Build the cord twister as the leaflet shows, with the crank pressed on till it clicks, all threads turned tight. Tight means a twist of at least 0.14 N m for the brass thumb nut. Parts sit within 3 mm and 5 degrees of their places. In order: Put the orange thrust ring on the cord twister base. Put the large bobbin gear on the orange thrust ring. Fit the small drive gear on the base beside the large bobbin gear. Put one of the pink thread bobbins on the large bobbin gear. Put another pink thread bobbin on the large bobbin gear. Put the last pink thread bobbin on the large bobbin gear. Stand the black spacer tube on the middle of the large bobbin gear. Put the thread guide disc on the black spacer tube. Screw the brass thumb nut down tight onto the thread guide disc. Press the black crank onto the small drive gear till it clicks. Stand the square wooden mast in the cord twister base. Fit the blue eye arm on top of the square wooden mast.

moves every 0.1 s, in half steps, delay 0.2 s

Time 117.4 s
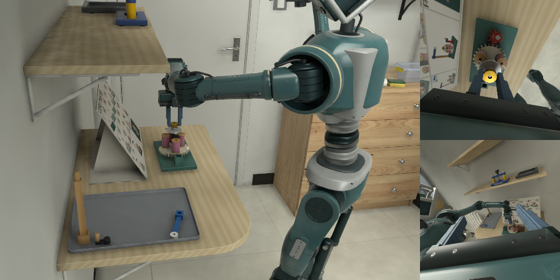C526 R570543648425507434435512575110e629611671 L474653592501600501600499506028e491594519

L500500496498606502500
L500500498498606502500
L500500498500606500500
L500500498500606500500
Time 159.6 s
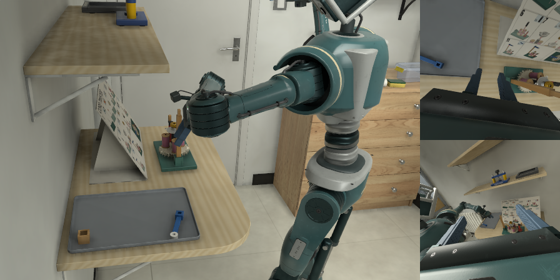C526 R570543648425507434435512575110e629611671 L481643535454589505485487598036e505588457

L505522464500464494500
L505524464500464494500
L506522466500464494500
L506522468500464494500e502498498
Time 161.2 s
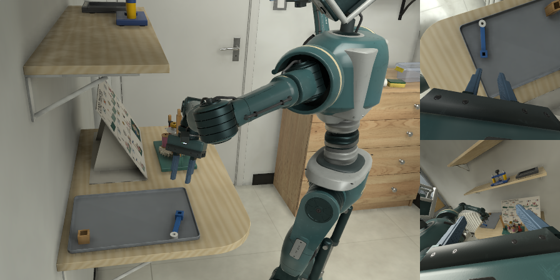C526 R570543648425507434435512575110e629612671 L487663506489595469404498527036e509590452

L503540460500480496500
L500536468500492498500
L499522482
hold
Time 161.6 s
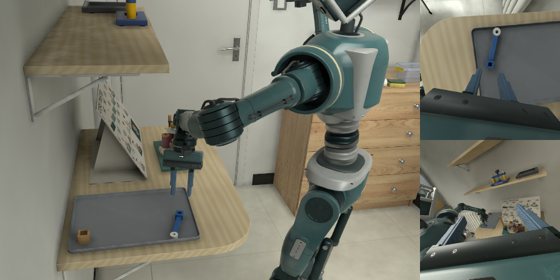C526 R570543648425507434435512575110e629612671 L488671498499595469400501508036e512590450

hold
hold
hold
L498514494498500502500
L497530486
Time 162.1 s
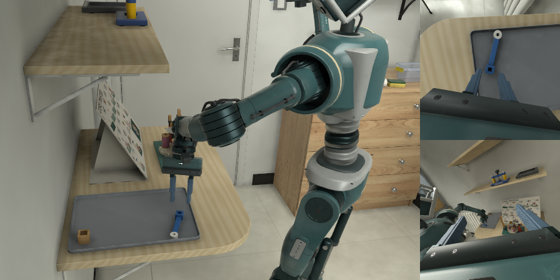C526 R570543648425507434435512575110e629612671 L488672496499595468400501508036e512590450

L497544484
L499546486
L501538492
L500524498
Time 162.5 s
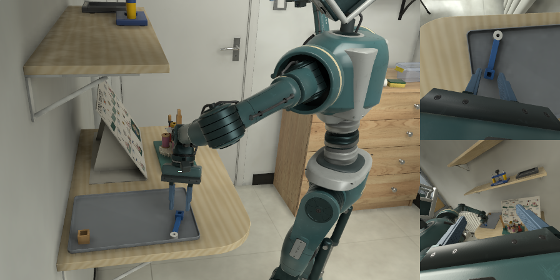C526 R570543648425507434435512575110e629612671 L487680493498595467400501507036e511592450

hold
hold
L500500502
L500500502500500502464
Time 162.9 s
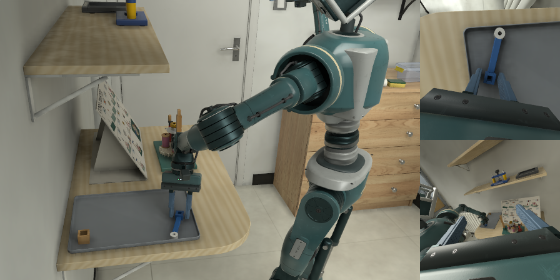C526 R570543648425507434435512575110e629612671 L487683493498595467400501508036e511593451

hold
hold
hold
hold
hold
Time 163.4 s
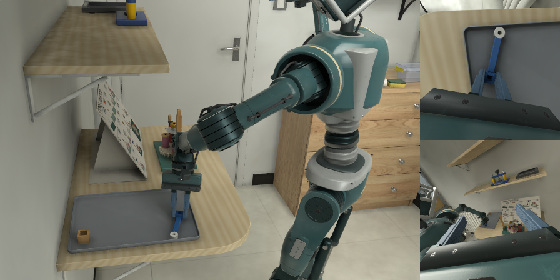C526 R570543648425507434435512575110e629612671 L487683493497594467400500508022e511593451

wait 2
L500480500
L498460502500504500500
L495450512500516500500
L494450524500528498500
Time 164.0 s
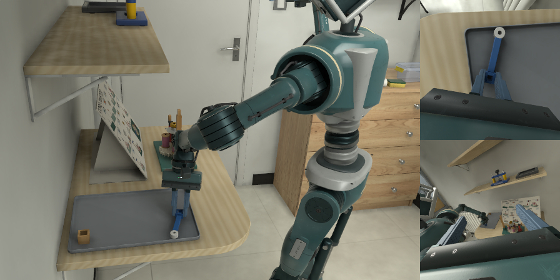C526 R570543648425507434435512575110e629612671 L487681493497595468400500508021e511592451

L492460527498534500500
L492470529498536500500
L492476533500536500500
L492476533500536500500
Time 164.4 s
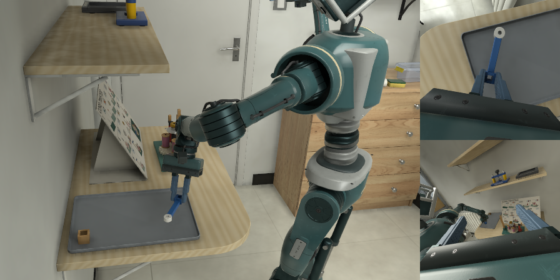C526 R570543648425507434435512575110e629612671 L485671499490594469405500531021e511590450

L492478533500538500500
L494476534500538500500
L494476534500536500500
L494476532500536500500e491492507
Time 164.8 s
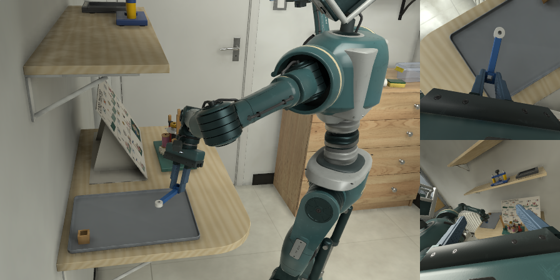C526 R570543648425507434435512575110e629612671 L484666506482594473417500556021e510590452

L492478531500536500500
L492476533502538500500
L494478534500538498500
L494476534500536500500
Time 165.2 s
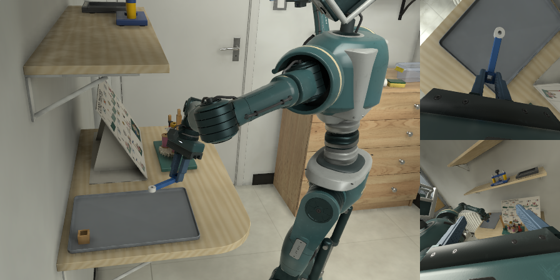C526 R570543648425507434435512575110e629612671 L482661512476595478432500574021e509589453

L493476536500536500500
L494476534500538500500
L494476534500538500500
L494476534502536500500
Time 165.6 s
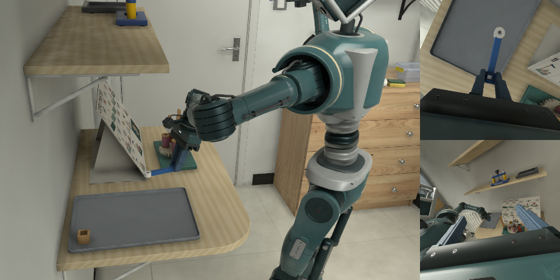C526 R570543648425507434435512575110e629612671 L481656519471595485455500589021e507589454

L495476536502536500500
L496478534500538500500
L496476534500538500500
L494476534500536500500
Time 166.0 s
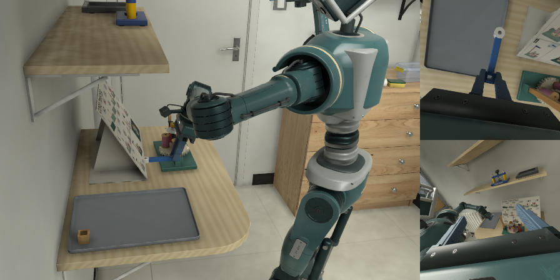C526 R570543648425507434435512575110e629612671 L480651527468595496485500599021e506589456

L496476534500536500500
L495476536500538500500
L495476536502538500500
L496476534500536500500
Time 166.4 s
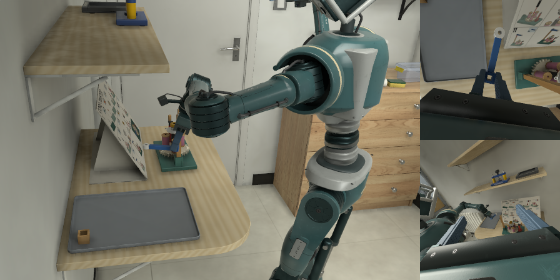C526 R570543648425507434435512575110e629612671 L479646534468595504513500599021e504588458

L496476534500536500500
L496476534500538500500e491490509
L498478534500538500500e491490509
L498476532500536500500e491494511
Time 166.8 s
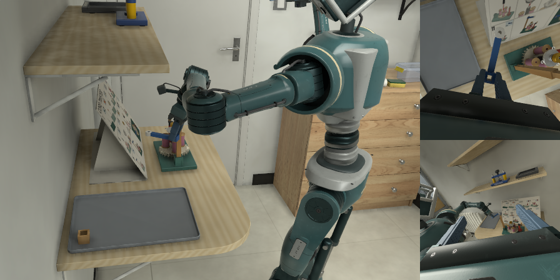C526 R570543648425507434435512575110e629612671 L478641542471595513539499592021e502587460

L498476534502536498500e491494513
L496476534502536498500
L496476534500538500500
L498476534500538502500
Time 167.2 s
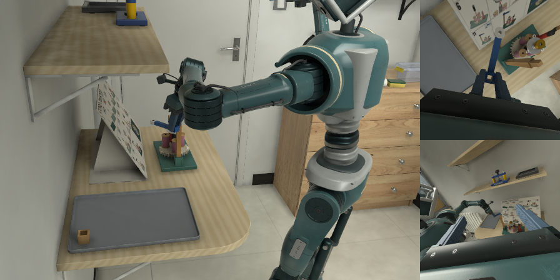C526 R570543648425507434435512575110e629611671 L477636549477595521562498578021e500585463

L498476534500536500500
L498476532500536500500
L500478532500538500500
L500476532502538500500
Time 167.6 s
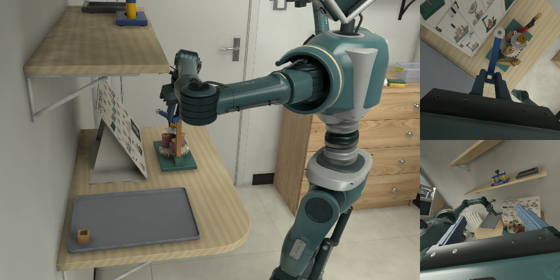C526 R570543648425507434435512575110e629612671 L477630556483595527581498558021e498585468

L498476532502536500500
L496478530500534500500
L498484524500528500500
L499488516500518500500
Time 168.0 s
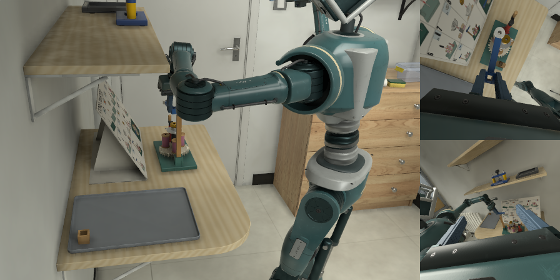C526 R570543648425507434435512575110e629612671 L476626563491595531594498534021e495584473

L499494508500510500500
hold
hold
hold
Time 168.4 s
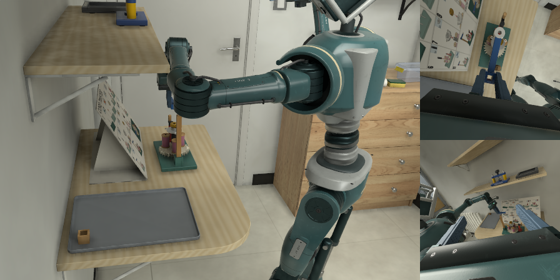C526 R570543648425507434435512575110e629612671 L476624565494595532597498525021e494584475

hold
L511502515500498500500
L520506530
L520510534500498502500
L514512525
hold
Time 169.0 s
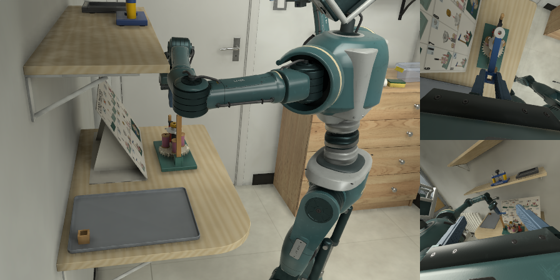C526 R570543648425507434435512575110e629612671 L478625568494595532596498526021e493584477

L502504502
hold
hold
L500500500
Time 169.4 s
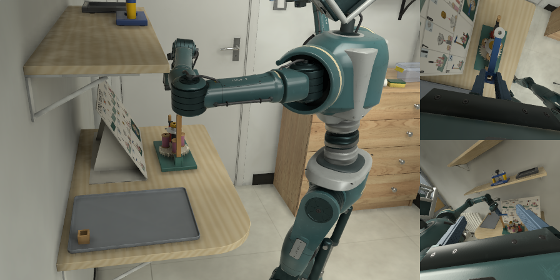C526 R570543648425507434435512575110e629612671 L480626571493594532596498527021e492585480

L500504500
L500508500500502500500
L500510500
L500510500
L500510500
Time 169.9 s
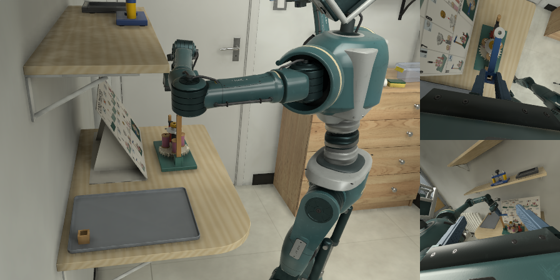C526 R570543648425507434435512575110e629612671 L480627571493594532596498526021e493586480

L500510500
L500510500
L500512500
L500512500
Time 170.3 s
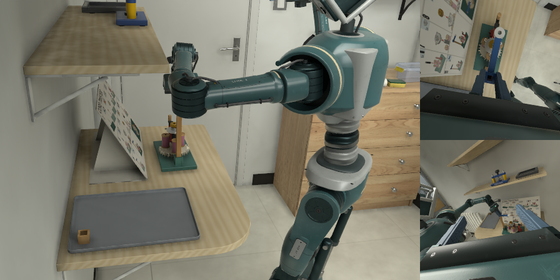C526 R570543648425507434435512575110e629612671 L480629571493594532597498526021e493587480

L500510500
L500510500
L500510500
L500510500
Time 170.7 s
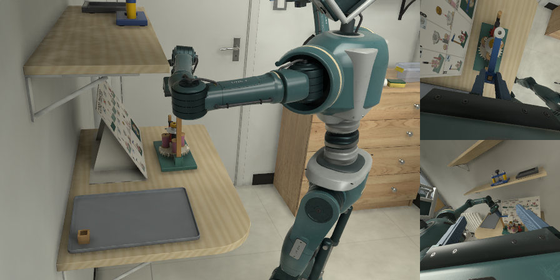C526 R570543648425507434435512575110e629612671 L480632571493595532597498526021e493587480

L500500500
hold
hold
hold
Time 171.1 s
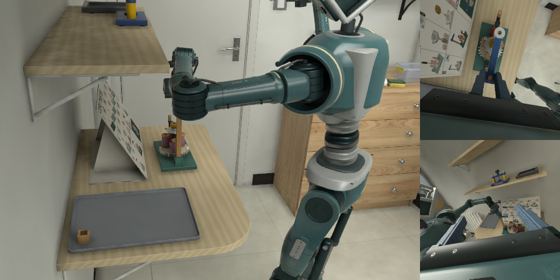C526 R570543648425507434435512575110e629612671 L480633571493595532596498526021e493588480

hold
hold
L500500498500500500509
L500500496
L500500494498500498509
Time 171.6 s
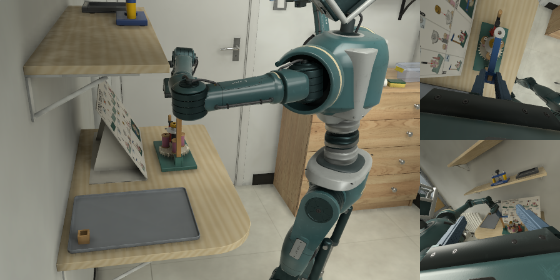C526 R570543648425507434435512575110e629612671 L480633571493594532597498526021e493588480

L502500494498500498509
hold
L500500500498500500509
L500502502
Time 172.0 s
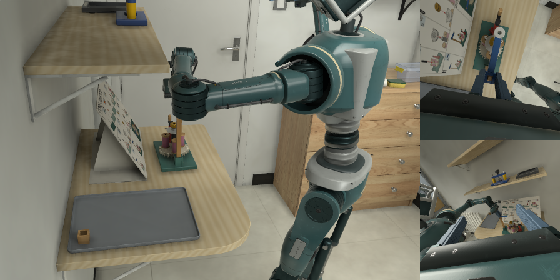C526 R570543648425507434435512575110e629612671 L480632570494595531596498526022e493587479

L500502504498500500500
L498502504496498500500
hold
L500502502498500498500
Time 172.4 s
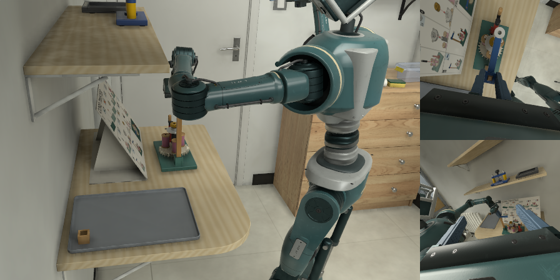C526 R570543648425507434435512575110e629612671 L480632571494595530596498526022e492587481

L500502502498502498500
L500502502496500500500
L500502502
L500502502498500500500
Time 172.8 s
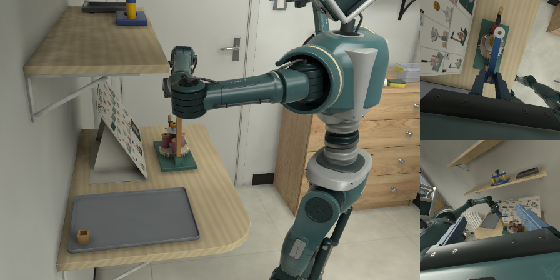C526 R570543648425507434435512575110e629612671 L480632571495596528596498526022e492587482

hold
hold
hold
hold
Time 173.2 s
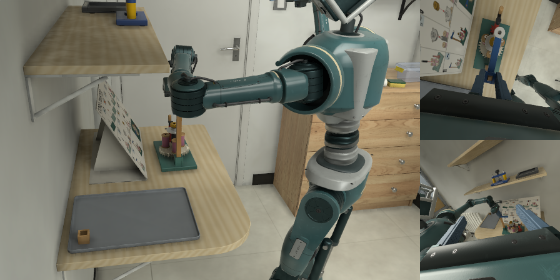C526 R570543648425507434435512575110e629612671 L480632571494596527596498527022e492587483

L500502500500500498510
L500502500500500498509
L498502500500500500500
hold
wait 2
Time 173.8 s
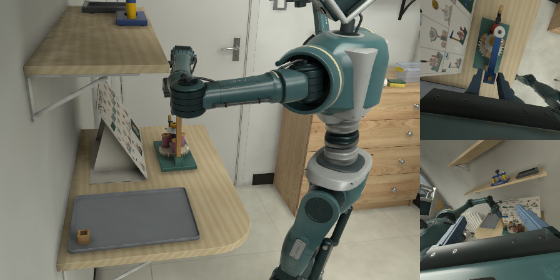C526 R570543648425507434435512575110e629612671 L480633571495596527596498526031e492587483

L500486500
L500472500
L502454500
L506448496498500500539
L530454480
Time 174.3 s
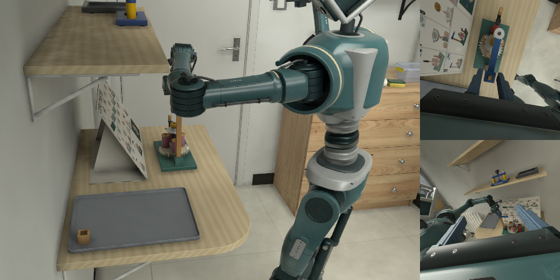C526 R570543648425507434435512575110e629612671 L480630571495596527596498526031e492586483

L555468460
L570482445500500502500
L572490443
L572496445
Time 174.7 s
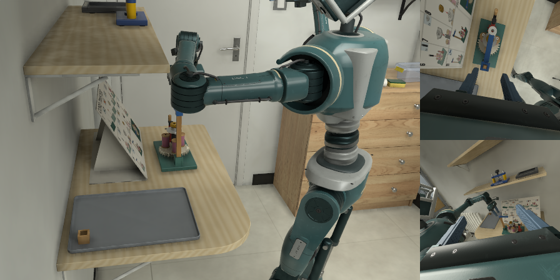C526 R570543648425507434435512575110e629612671 L488620566494596526596498526059e494583476

L568498449
L553498460
L536498473500502500500
L517498487
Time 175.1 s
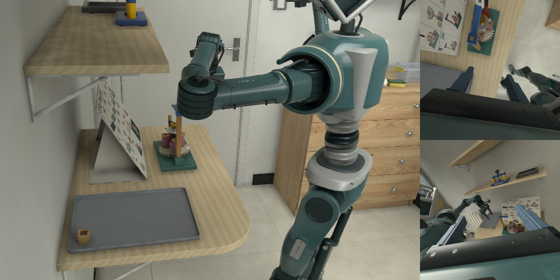C526 R570543648425507434435512575110e629612671 L501619555493596526596499526070e497582468

L506500496
hold
hold
hold
